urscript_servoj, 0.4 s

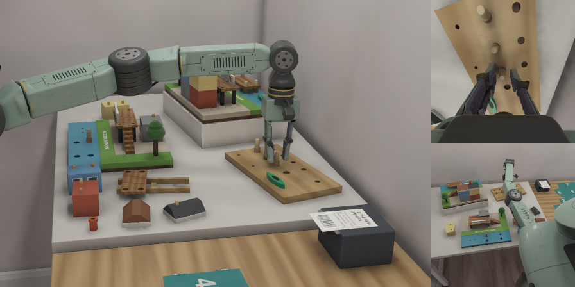R joints -20 101 98 35 77 95 78, 926 33 52, 0 0 -100, 100 -4 0, 28. Torso joints 581. Base. Camera 438 -1396 645, 21 91 -36, 98 -22 2
servoj([-0.3494, 1.7594, 1.7082, 0.6046, 1.3505, 1.6525, 1.3584])
rq_move(195)
set_torso([0.581])
set_base([0.000, 0.000, 0.0000])

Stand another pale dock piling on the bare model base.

servoj([-0.3496, 1.7601, 1.7079, 0.6065, 1.3504, 1.6528, 1.3572])
rq_move(239)
